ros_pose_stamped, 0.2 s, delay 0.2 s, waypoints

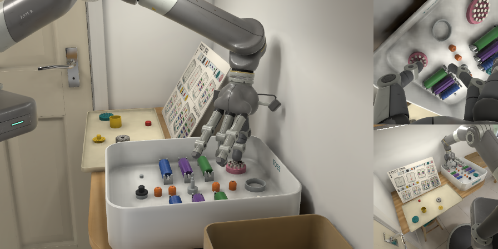R 622 363 92, 2 -24 -97, 9 -97 24, 58, tips 0 -42 176, 30 125 157, 0 40 178, -30 125 156. Base. Camera 1130 -534 539, -55 77 -34, 81 58 0
pose: {position: {x: 0.6221, y: 0.3627, z: 0.0922}, orientation: {x: 0.992, y: 0.045, z: 0.003, w: 0.119}}
gripper: {position: 0.0581}
thumb: {thumb_x: 0.0000, thumb_y: -0.0419, thumb_z: 0.1759}
index: {index_x: 0.0303, index_y: 0.1245, index_z: 0.1569}
middle: {middle_x: 0.0000, middle_y: 0.0395, middle_z: 0.1777}
ring: {ring_x: -0.0303, ring_y: 0.1252, ring_z: 0.1564}
base: {forward: 0.0000, left: 0.0000, turn_left: 0.000}

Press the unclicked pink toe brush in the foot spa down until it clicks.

pose: {position: {x: 0.6221, y: 0.3620, z: 0.0767}, orientation: {x: 0.993, y: 0.045, z: 0.004, w: 0.106}}
gripper: {position: 0.0582}
thumb: {thumb_x: 0.0000, thumb_y: -0.0420, thumb_z: 0.1760}
index: {index_x: 0.0303, index_y: 0.1247, index_z: 0.1576}
ring: {ring_x: -0.0303, ring_y: 0.1243, ring_z: 0.1564}
base: {forward: -0.0004, left: 0.0000, turn_left: 0.001}
